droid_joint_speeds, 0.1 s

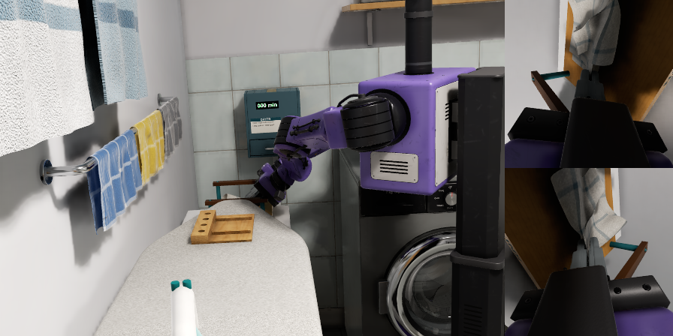R joints 72 42 81 71 -70 -19 -107, 692 -179 62, 60 50 -63, 54 33 78, 6. L joints 80 -22 55 43 -103 -85 51, 627 -72 64, 71 33 -63, -53 -34 -77, 2. Torso joints 733. Base. Camera -427 1341 612, 57 -79 -23, -82 -57 -7

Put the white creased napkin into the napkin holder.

[-0.06, 0.12, -0.02, 0.12, -0.01, 0.05, -0.09, 0.93, -0.08, -0.11, -0.08, -0.06, 0.02, -0.02, 0.09, 1.00, 0.000, 0.000, 0.000, 0.00]
